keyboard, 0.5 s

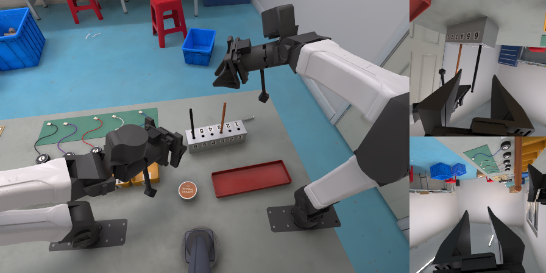R 37 401 488, -91 38 19, -16 12 -98, 38. L -83 507 334, 52 35 78, -83 1 56, 60. Camera 635, 0 81 58, 100 0 0

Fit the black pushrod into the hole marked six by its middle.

L> a6 r4 s8
